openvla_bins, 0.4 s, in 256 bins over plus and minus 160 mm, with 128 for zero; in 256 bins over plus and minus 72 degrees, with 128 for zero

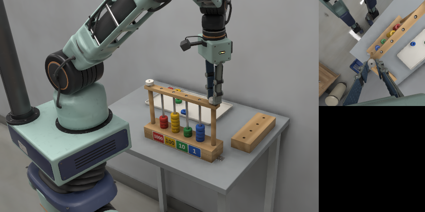R 164 -34 1175, 7 87 49, -34 -44 83, 27. Base. Camera 781, -7 -87 -49

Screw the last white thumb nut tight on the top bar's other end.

129 128 128 133 197 166 28 128 128 128
